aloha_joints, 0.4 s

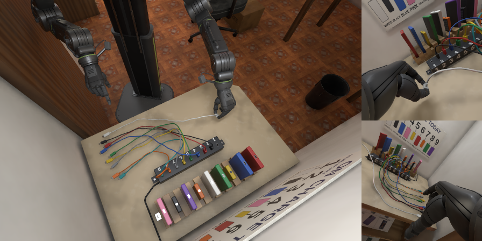R joints 7 10 -51 113 -8 -61 35, 407 81 142, 18 24 -95, 88 39 26, 60, tips 13 -11 103, 13 88 104, 5 36 63, -9 33 56, -18 33 50. L joints -18 27 28 99 30 -54 23, 394 500 79, 15 -17 -97, -78 -62 -1, 4, tips 13 -28 104, 13 -52 106, 6 -38 53, -9 -36 47, -18 -35 43. Torso joints 935. Base. Camera 763 405 759, -42 -6 -90, -16 99 1
[-0.309, 0.472, 0.491, 1.723, 0.531, -0.940, 0.404, 0.05, 0.013, -0.028, 0.104, 0.013, -0.052, 0.106, 0.006, -0.038, 0.053, -0.009, -0.036, 0.047, -0.018, -0.035, 0.043, 0.125, 0.169, -0.891, 1.970, -0.147, -1.057, 0.612, 0.75, 0.013, -0.011, 0.103, 0.013, 0.088, 0.104, 0.005, 0.036, 0.063, -0.009, 0.033, 0.056, -0.018, 0.033, 0.050, 0.935, 0.000, 0.000, 0.000]

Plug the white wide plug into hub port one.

[-0.116, 0.543, 0.474, 1.399, 0.987, -0.800, 0.188, 0.00, 0.014, -0.042, 0.100, 0.015, -0.038, 0.102, 0.006, -0.038, 0.053, -0.009, -0.036, 0.047, -0.018, -0.035, 0.043, 0.124, 0.170, -0.891, 1.970, -0.147, -1.057, 0.612, 0.75, 0.013, -0.010, 0.103, 0.013, 0.089, 0.104, 0.006, 0.037, 0.063, -0.009, 0.034, 0.056, -0.018, 0.033, 0.050, 0.935, 0.000, 0.000, 0.000]
